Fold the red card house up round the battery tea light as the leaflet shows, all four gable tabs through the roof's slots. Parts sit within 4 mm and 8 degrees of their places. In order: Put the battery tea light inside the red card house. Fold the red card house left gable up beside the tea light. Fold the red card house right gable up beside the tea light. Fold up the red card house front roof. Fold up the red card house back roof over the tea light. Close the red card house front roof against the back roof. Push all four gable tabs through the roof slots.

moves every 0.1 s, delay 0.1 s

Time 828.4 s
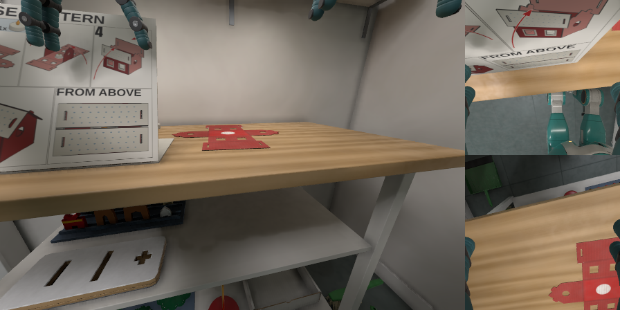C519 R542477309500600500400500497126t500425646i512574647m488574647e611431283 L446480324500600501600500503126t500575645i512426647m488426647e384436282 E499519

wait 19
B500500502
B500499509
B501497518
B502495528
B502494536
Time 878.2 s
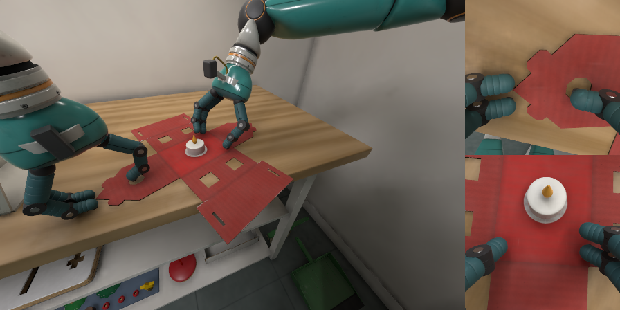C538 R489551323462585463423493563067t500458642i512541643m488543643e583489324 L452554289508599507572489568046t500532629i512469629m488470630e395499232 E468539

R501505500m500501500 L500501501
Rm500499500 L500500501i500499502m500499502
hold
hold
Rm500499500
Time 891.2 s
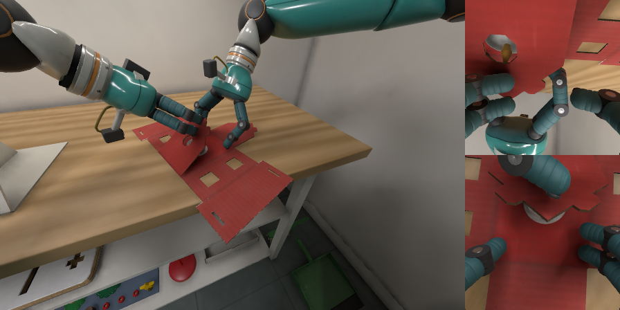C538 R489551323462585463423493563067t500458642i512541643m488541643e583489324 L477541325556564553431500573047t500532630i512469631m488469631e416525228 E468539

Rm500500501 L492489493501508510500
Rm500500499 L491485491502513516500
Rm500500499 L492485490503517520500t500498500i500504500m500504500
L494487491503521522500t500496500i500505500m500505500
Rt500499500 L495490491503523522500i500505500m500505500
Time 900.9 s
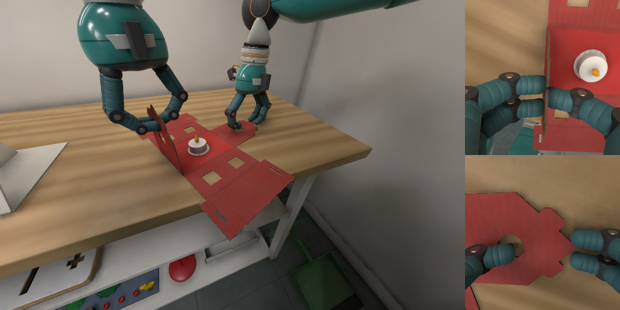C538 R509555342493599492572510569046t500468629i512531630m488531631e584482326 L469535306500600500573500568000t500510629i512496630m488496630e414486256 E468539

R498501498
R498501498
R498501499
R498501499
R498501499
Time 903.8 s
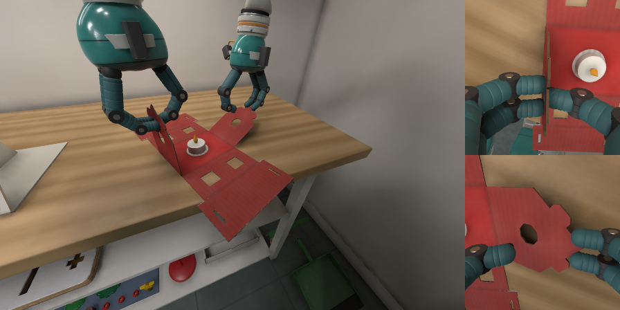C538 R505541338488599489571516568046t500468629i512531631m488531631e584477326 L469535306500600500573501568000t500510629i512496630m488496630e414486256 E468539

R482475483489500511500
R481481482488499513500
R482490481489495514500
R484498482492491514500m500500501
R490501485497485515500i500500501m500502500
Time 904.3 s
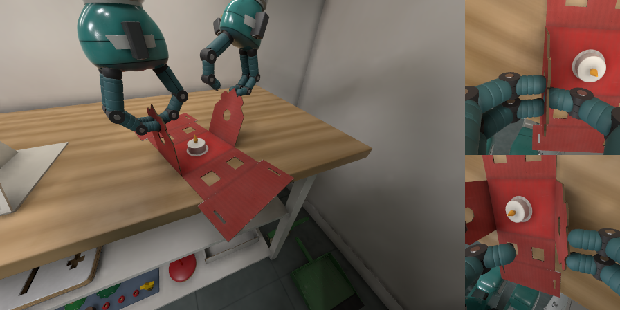C538 R496530329470591471563542565043t500468629i512529630m488528630e586477326 L469535306500600500573501568000t500510629i512496630m488496630e414486257 E468539

R495502488501481515500i500501501m500503500
R498501490504480515500 L500504500
R500500492505480515500i500501500e507504496
R501501493506480514500i500501500
R500502492507480514500i500501500
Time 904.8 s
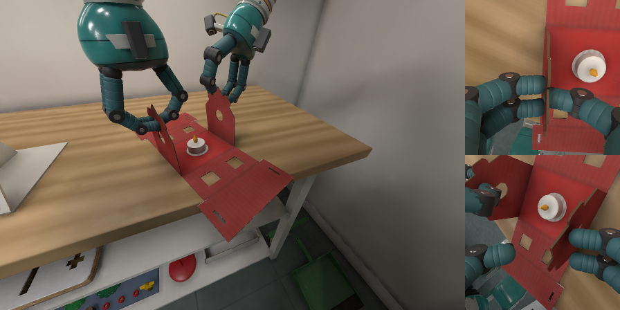C538 R493530322458581460525553581045t500468629i512530631m488531630e589482324 L469535306500600499573501568000t500510629i512496630m488496630e414486257 E468539

R499502492507480515500i500501500
R499503492507480515500
R498505492508481515500
R497506492509481515500
R496507493509481515500
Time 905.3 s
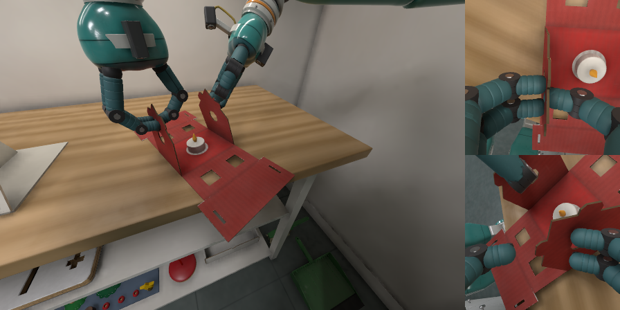C538 R492531317452575454479541589046t500468629i512531631m488531630e592487321 L469535306500600499573501568000t500510629i512496630m488496630e414486257 E468539

R495509492509481516500
R494511491509482516500
R492513490509483515500 L500505499
R491514490508486514500
R491514491507489511500
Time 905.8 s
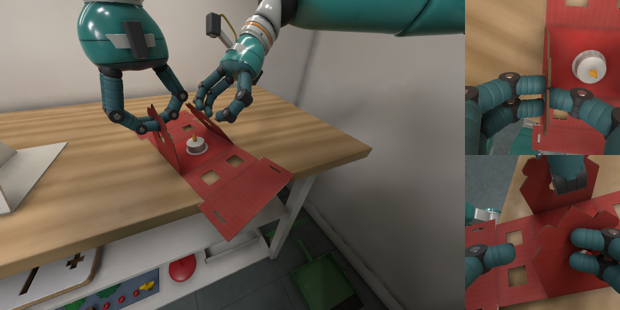C538 R489536312447568449441514579046t500468629i512531631m488531630e591495318 L469535306499600500573501568000t500510629i512496630m488496630e414486257 E468539

R493511493504493507500
R495509495501497504500 L500504500
R496506497501499502500m500500501
R497504498501499501500 L500505500
hold
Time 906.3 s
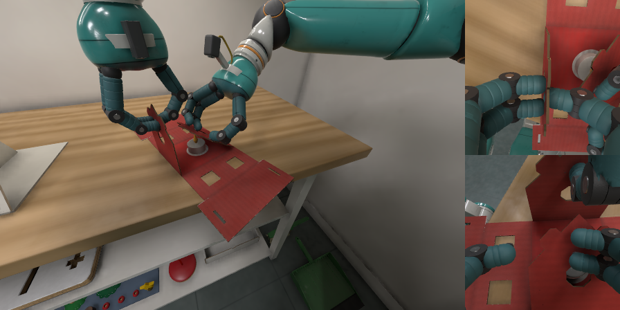C538 R485541308445565447431500572046t500468629i512531631m488531630e589502316 L469535306500600499573501568000t500510629i512496630m488496630e414486257 E468539

hold
Rm500501500
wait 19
Rm500499500
hold
hold
hold
hold
hold
hold
hold
Rm500501500
hold
hold
hold
hold
hold
hold
hold
hold
hold
hold
hold
hold
hold
hold
hold
hold
hold
Li500513491
hold
hold
hold
R501499501 L500504500
R506492506502500497500 L500503500
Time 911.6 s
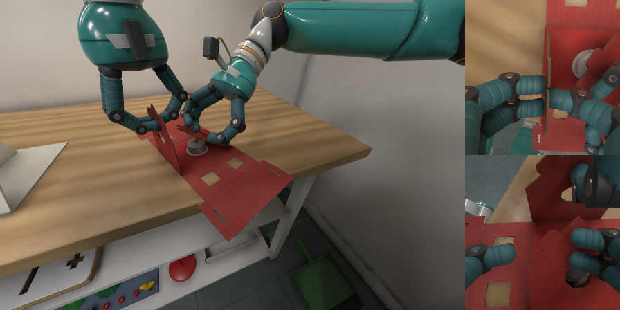C538 R485541308445564447431500572046t500468629i512531631m488531631e589502316 L469535306500600500573501568000t500510629i512496630m488496630e414486257 E468539

R514485513504500495500 L500502500
R524482523503500496500
R532485529
R536493533
R536502534t500497502i500503503m500503503e515487496
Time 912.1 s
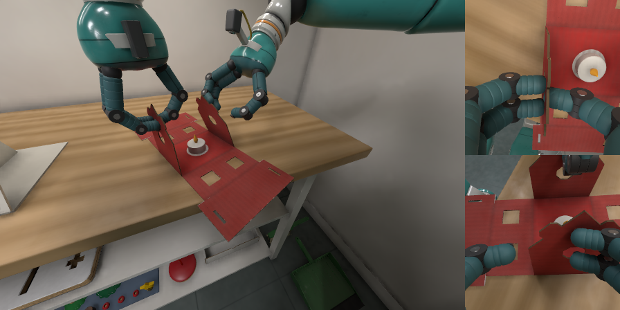C538 R499534321448569450431500572046t500468629i512531631m488531631e596492317 L469535306500600499573501568000t500510629i512496630m488496630e414486257 E468539

R536507535t500494508i500512514m500511514
R536508533t500483516i500515515m500515515 L501501500500498500500
R532506526501502499500t500482513i500513510m500513510 L503501500501496499500
R527504518502504498500i500510505m500510505 L505501501501494499500
R522503510502506497500t500494502i500506502m500506502 L506501501500490500500
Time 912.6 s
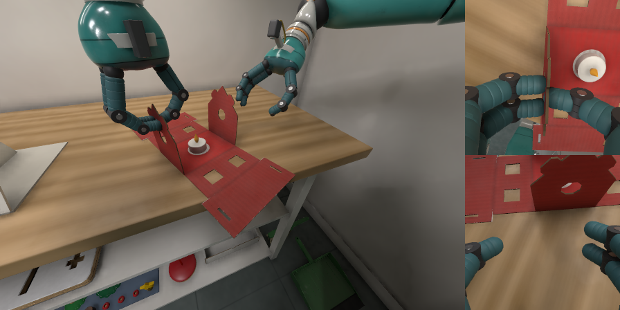C538 R516537336447570452432500574079t500451644i512547645m488547645e601489315 L470535306500600500570500571000t500510629i512496630m488496630e414486256 E468539

R519503505502507496500 L508501501500487500500
R518502503502507496500t500499500m500501500 L511501502500484500500
R519502503502508496500 L512501502500482500500
R519502503502508496500 L513501501500482500500
R518502503502507497500 L513501501500482500500e507493506
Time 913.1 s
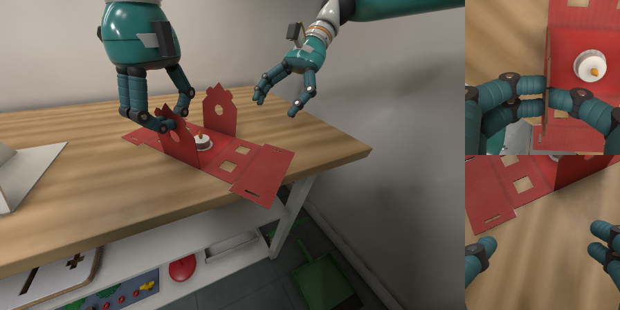C538 R526539339447575462443502582088t500447646i512552647m488552647e609482310 L475535307500600500548500588000t500510629i512496630m488496630e418487258 E468539

R517502503502507497500 L512501501500481500500e506492506
R516503503502507496500 L511501500500481500500
R512504501502506497500 L512501500500482500500
R508505499501506498500 L512501500500481500500
R505506499501505498500e504487497 L511501501500481500500
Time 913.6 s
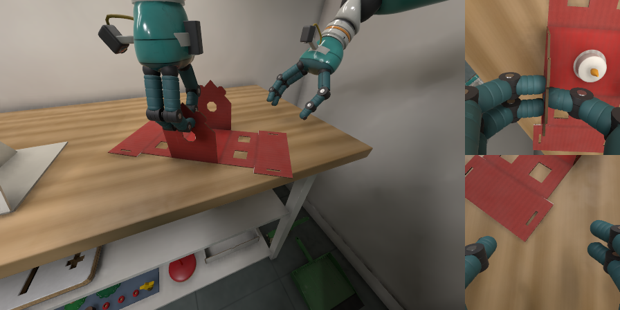C539 R534536345446580472455501589088t500447646i512552647m488552647e615471310 L480531313500600500516500599000t500510629i512496630m488496630e421482267 E468539

R503506498501505497500e503488498 L511501501500482500500
R503506498502505497500e503494497 L510501501500482500500
R503507497502505498500e504494496 L510500501499483500500
R503506498501505498500 L509501502500486500500
R502507497501505498500 L507501501500489500500e505496503
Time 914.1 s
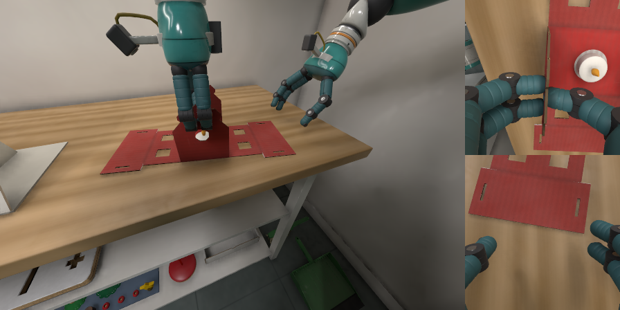C538 R536544339448583479463501593088t500447646i512552647m488552647e618469304 L487535308500600500481500598000t500510629i512496630m488496630e428487263 E468539

R502506498501504498500 L504501501500493500500e502491502
R502506498501503498500 L502501501500496500500e501492502
R501504499501503499500 L501501500500498500500
R501502499501502499500 L500501501500499500500
hold
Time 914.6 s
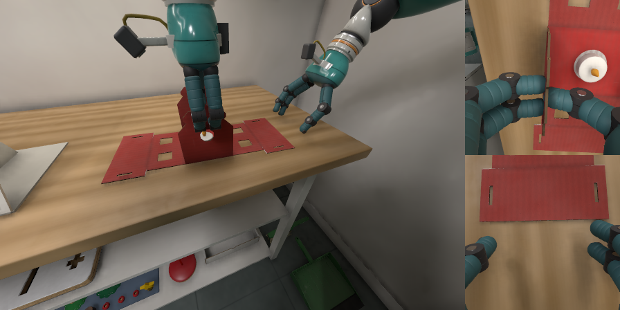C538 R537546338449585484470500595088t500447646i512552647m488552647e619467303 L489535308500600500471500596000t500510629i512496630m488496630e429485264 E468539

hold
L500501500
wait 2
R499502501 L498499500501500498500
R498503501499500501500 L495498499502500495500
R497504500499500502500 L493496498502500493500
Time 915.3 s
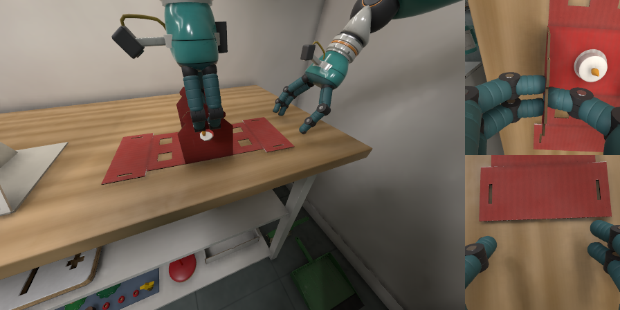C538 R537547338449585484470500595088t500447646i512552647m488552647e619467303 L488534308503600501471500596000t500510629i512496630m488496630e428485263 E468539

R497504500499500502500 L492496497502500491500
R497505500499500502500 L492496498503500491500
R496505500499500502500 L493497498503500491500
R493504499500500502500 L496498499502500494500
R489503497 L498500499
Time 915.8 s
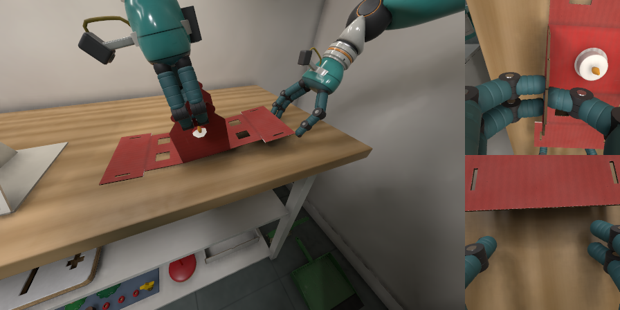C538 R535549338446582482470501595088t500447646i512552647m488552647e618472303 L485533307518598506471500596000t500510629i512496630m488496631e418489257 E468539

R486501496 L500500500500500499500
R486501496 L500501500499500500500
R489500496499502500500 L503502501498500503500
R493499497498503500500 L506502502498500507500
R497499499498503499500 L509502503498500509500
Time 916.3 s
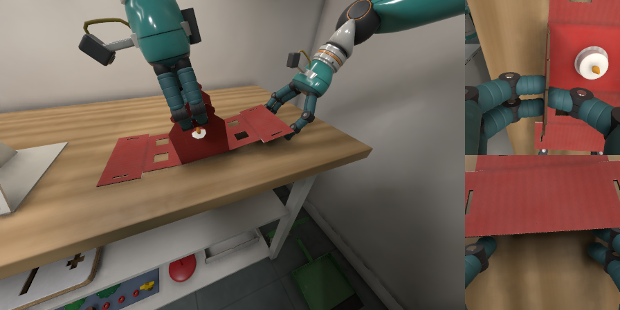C538 R529550336445582483471501596088t500447646i512553647m488552647e617475304 L485533307516599504471501596000t500510630i512496630m488496631e418489257 E468539

R498499499497503499500i500499500 L509504502498501509500
R498499499497504499500 L507504502498501508500
R498498499498504500500i500498500 L505504502498500507500
R496491499498502502500 L504503501499500504500
R493485497497501504500 L503504500
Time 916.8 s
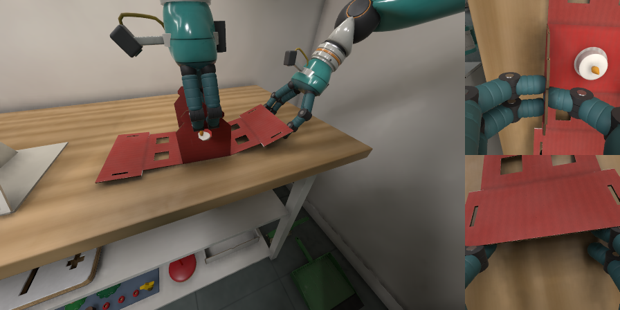C538 R527548336444581482478506597088t500447646i512552647m488552647e617475305 L489534308500600500470500596000t500510629i512496630m488496631e429485264 E468539

R488479496498501504500
R484476495498501504500i500501500
R481476494499500504500
R479478493499500504500
R476480493499501504500 L500503500
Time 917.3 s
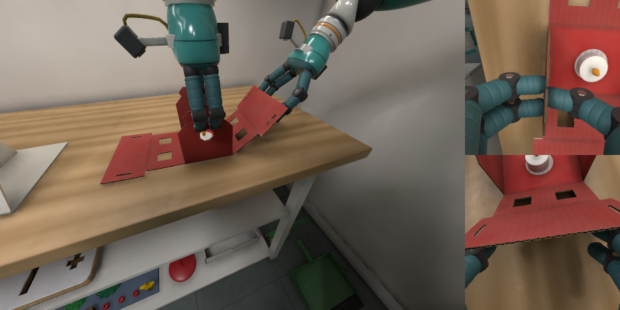C538 R518535333438576480478508597088t500447646i512552647m488552647e616472306 L489535308500600501471500596000t500510629i512496630m488496630e429485264 E468539

R474483493498500504500t500500499
R473487492498500504500
R472491491499500504500
R475494493499500504500e490509508
R481497495499500503500t500500501
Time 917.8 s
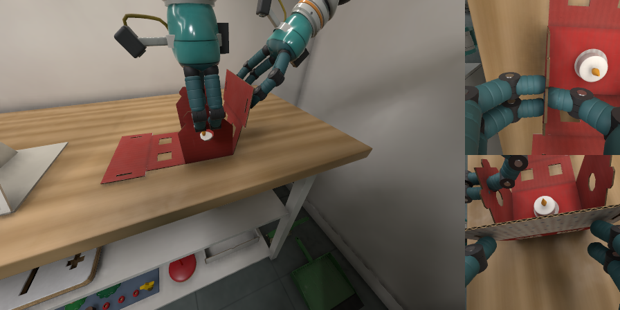C538 R505529328433571478477508597088t500447645i512552647m488552647e612476309 L489535308500600501471499596000t500510629i512496630m488496630e429485264 E468539

R493499498499500503500i500499500
R507501502
R521504507500500502500
R529507509
R530511509501500498500
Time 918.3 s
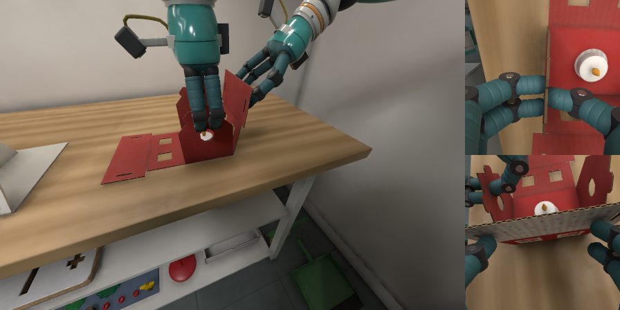C538 R509530330430568478477508597088t500447646i512552647m488552647e614476307 L489535308500600501471499596000t500510629i512496630m488496630e429485264 E468539

R528513509502500494500
R523512508502500493500
R518510506501500494500
R513507504501500495500
R510505503
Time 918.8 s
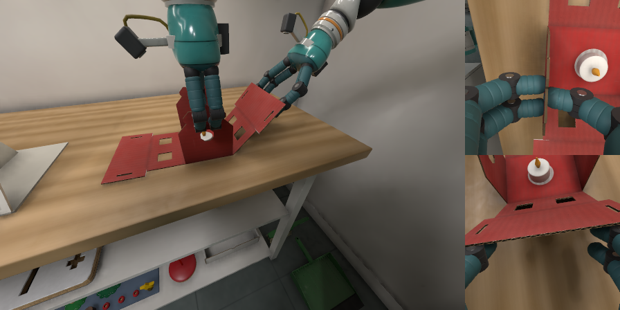C538 R520536333437575480478508597088t500447646i512552647m488552647e617472305 L489535308500600501471499596000t500510629i512496630m488496630e429485264 E468539

R505503502501500498500
R501501501500500499500
hold
hold
R511502504
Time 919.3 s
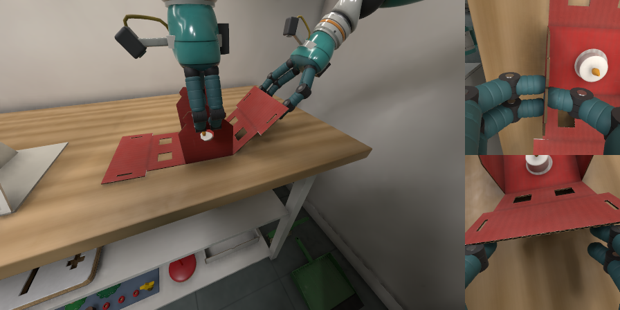C538 R522537334439577480478508597088t500447646i512552647m488552647e617471305 L489535308500600501471499596000t500510629i512496630m488496630e429485264 E468539

R522503508 L499502500
R526503509500499500500 L499501500499501500500
R522502508e505490495 L498501499499503501500
R512502506501498500500 L495501499499506501500
R503501505501497499500 L493501498499510500500
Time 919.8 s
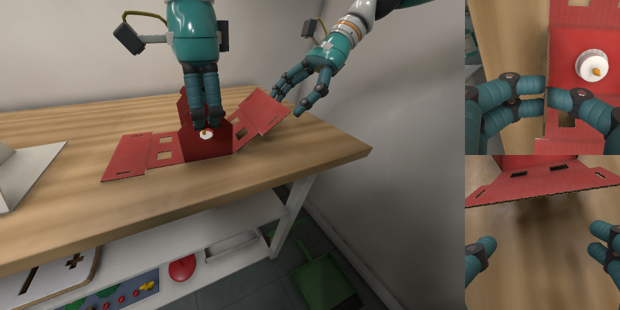C539 R532534343439577480478508597088t500447646i512552647m488552647e618463306 L488530314500600500475500597000t500510629i512496630m488496630e427480270 E468539

R500500505501497499500 L490501499500514500500
R500502504501498499500 L489501499500517500500
R500501503501497499500 L488501499500519500500
R500501503501497499500 L487501500500520500500
R500501504501498499500 L487501501500521500500
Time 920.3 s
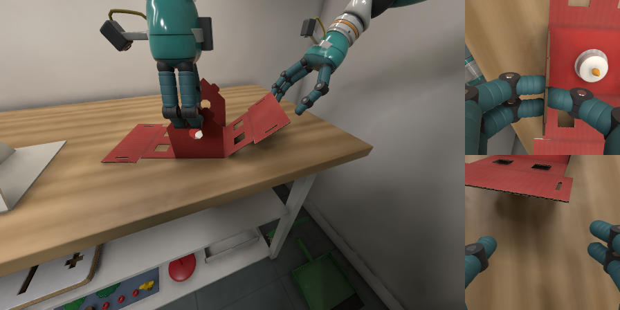C539 R532533345441578478473506596088t500447646i512552647m488552647e617464307 L482530313500600500504500600000t500510630i512496630m488496631e423479269 E468539

R500501504501498499500 L487501502500521500500
R500501504501497499500 L487501503500521500500
R500501503501497499500 L487501504500521500500
R500501504501497499500 L488501505500520500500t500486490i500512492m500513491
R500501504501497499500 L488501506500520500500
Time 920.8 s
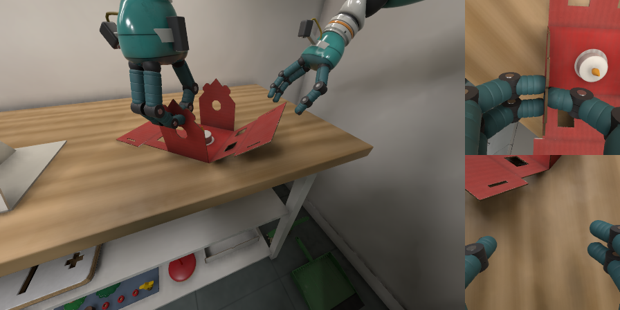C539 R532534347444579477468505595088t500447646i512552647m488552647e616467309 L475530315500600500543500590000t500510630i512496630m488496631e418477267 E468539

R499501504501498500500 L489501507500521500500
R499501503501498500500 L490501508501521500500
R500501504501497499500 L490501509501521500500
R500501504501497499500 L491501510500520500500
R500501504501497499500 L492501510500520500500
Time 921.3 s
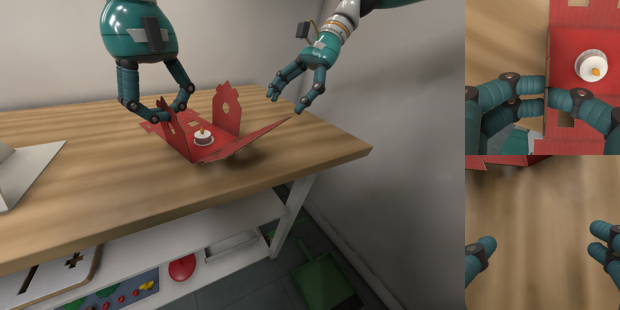C539 R532534349446581476463503593088t500447646i512552647m488552647e614469311 L469530319500600500574500567000t500510629i512496630m488496630e415475267 E468539

R500501503501498499500 L493501510500521500500
R500501503501498499500 L493501511501521500500
R500502504501497499500 L495501512501521500500
R499502504 L496501512500521500500
R499502503500498500500 L496501513500521500500
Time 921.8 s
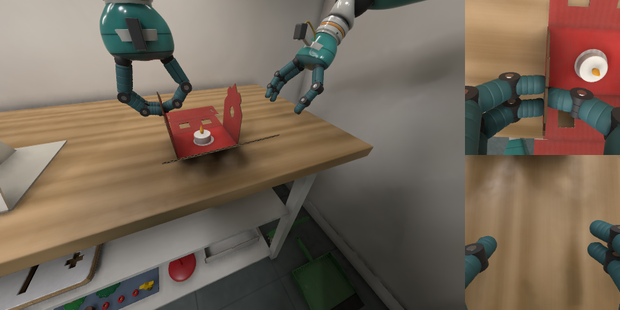C539 R532535351448582475459502591088t500447646i512552647m488552647e612471312 L466530325500600500594500533000t500510629i512496630m488496630e416472268 E468539

R499503503500498500500 L497501513501520500500
R499503504501498499500 L499501513501520500500
R499503504 L500501513500521500500
R499504503501499500500 L500501513500521500500
R499504503501498500500 L501501513501521500500
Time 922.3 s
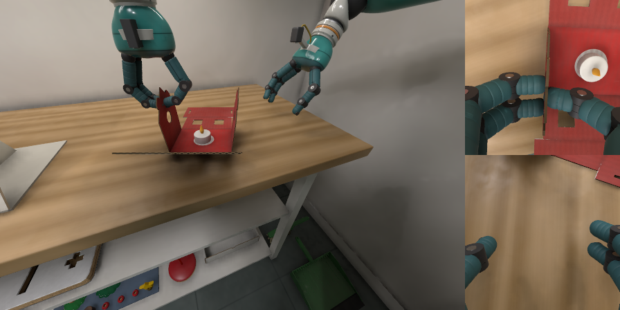C539 R532537353450582474456502590088t500447646i512552647m488552647e611473314 L465530332500600500600500495000t500510629i512496630m488496630e421470270 E468539

R499503503 L502501513501521500500
R499503504500498499500 L504501513501521500500
R500503504500498499500 L505501513501521500500
R499503503501498499500 L506501512500521500500
R499503503 L506501512500521500500
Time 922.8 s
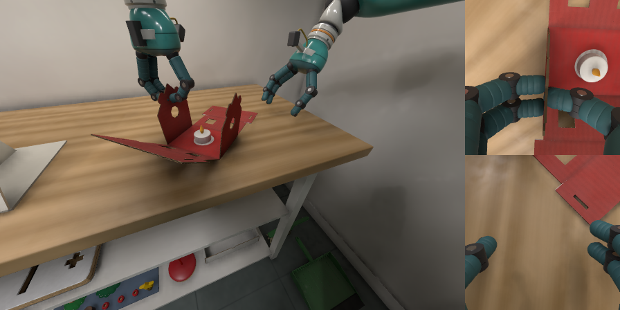C539 R531538355452583473453501588088t500447646i512552647m488552647e608476315 L466530339500600500590500456000t500510629i512496630m488496630e428469273 E468539

R499503503501498500500 L507501511501521499500
R499503503 L508501511501520499500
R499503503500498499500 L509501510501520500500
R499504503501498499500 L510501509501520500500
R499504504501498500500 L508501507501517500500
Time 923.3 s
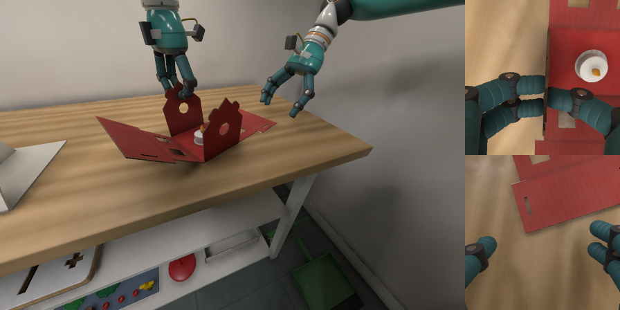C539 R531540356453584472450501586088t500447646i512552647m488552647e606478316 L470530344500600500567500426000t500510629i512496630m488496630e438467276 E468539

R499503504 L507501505500513500500
R499502503500499499500 L504501504500508500500
R500502502501499499500 L503501502501504500500e507499499
R499501502501499500500 L502501501501502500500e504500499
R500501501
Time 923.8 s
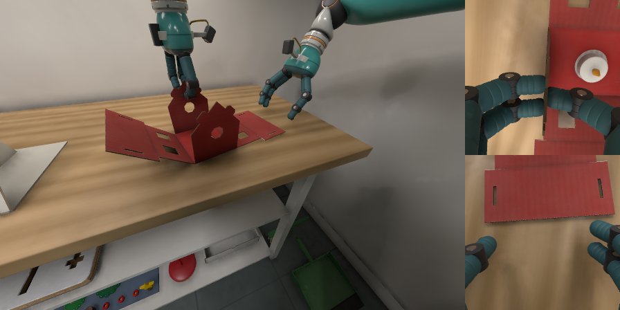C539 R530542358455585472448500585088t500447646i512552647m488552647e604480317 L473530346500600501552501415000t500510629i512496630m488496630e445467276 E468539

hold
hold
hold
hold
R499502500 L498500499501500497500
R497503500499500501500 L496499498503500495500
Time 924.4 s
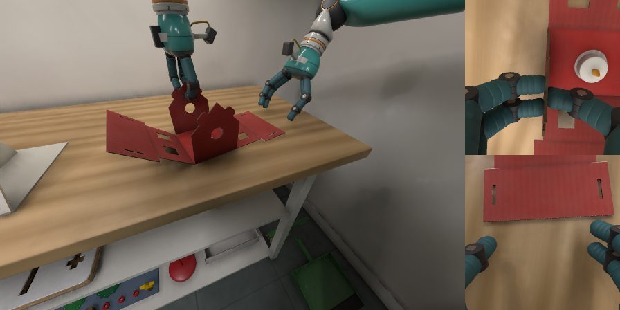C538 R531547353455585472446500584088t500447646i512552647m488552647e605484313 L474535340500600501553501415000t500510629i512496630m488496630e447472270 E468539

R495504500 L493497496504500493500
R495505500499499502500 L492497495505500491500
R496506500498499502500 L492497495506500491500
R495505499498500502500 L493497495505500492500
R491504496 L495498497503500495500
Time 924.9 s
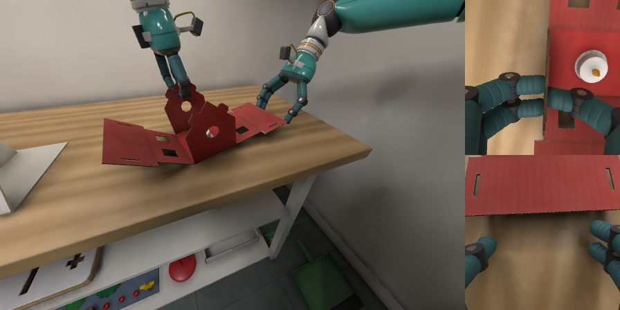C538 R529549352453583470446500584088t500447646i512552647m488552647e603487313 L471533339513599509553501415000t500510629i512496630m488496630e431474267 E468539

R488502493
R486501492
R486500492 L501501501499499501500
R491499494499502499500 L505503503497500504500
R496499497498503499500 L508504504495500508500
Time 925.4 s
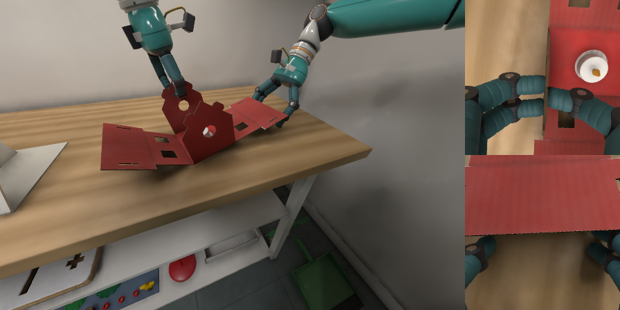C538 R522550349452582469446500584088t500447646i512552647m488552647e602489314 L470533339515598510553501415000t500510629i512496630m488496630e429474266 E468539

R499500499497504499500 L508505505494500509500
R499499499497504499500 L507505505495500508500
R498498499498504499500i500501500 L506505503496500506500
R497495499498504499500 L504505502498500505500
R494485496497502502500
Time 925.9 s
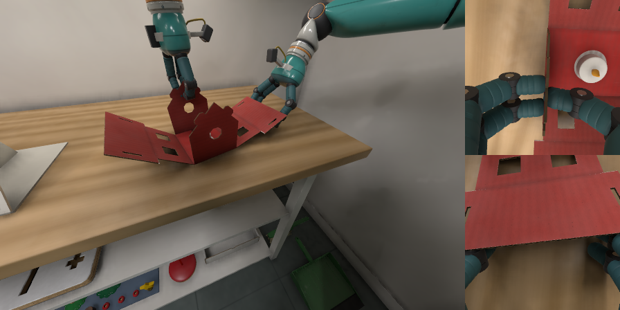C538 R521549348452582469452505588088t500447646i512552647m488552647e602489314 L474534340503600501553500415000t500510629i512496630m488496630e445472270 E468539

R490475493496500505500 L500504500
R486473491497500505500e502491502 L500504500
R483474489498500504500t500500499e500491503
R480477488497500504500e498495503
R478479487497500504500e496498503
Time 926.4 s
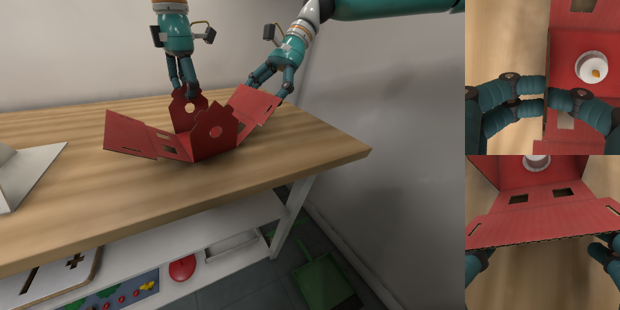C538 R514536343446576465453507588088t500447646i512552647m488552647e602485315 L474534341500600501553501415000t500510629i512496630m488496630e447471270 E468539

R476484485497500504500
R474487484498500504500i500499500
R473491484498500504500
R476495486498500503500t500500501
R487498492498500502500
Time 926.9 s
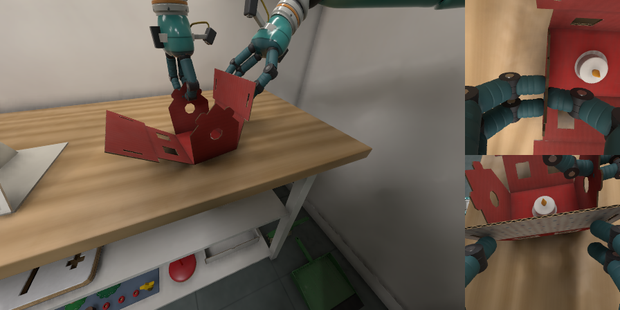C538 R502529335441571462453508588088t500447645i512552647m488552647e599487317 L474535340500600501553501415000t500510629i512496630m488496630e447472270 E468539

R500500500499500502500
R515503510499500503500
R526507517498499503500
R530511519498499503500
R527513517498500502500
